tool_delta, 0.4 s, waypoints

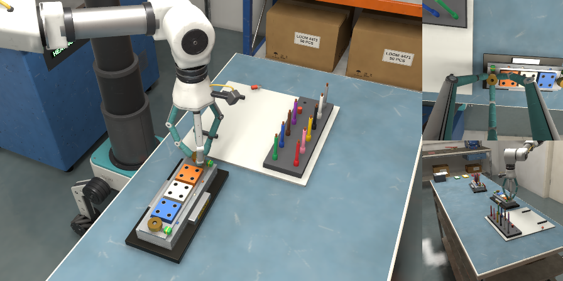R -61 680 707, -1 100 -2, -77 -2 -64, 23, tips 0 -18 199, 14 9 200, -16 8 199. Base. Camera 754, -3 67 74, 100 5 0

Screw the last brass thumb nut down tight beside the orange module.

R498499494502500394505t500497500i502500500m498501500 B500500500
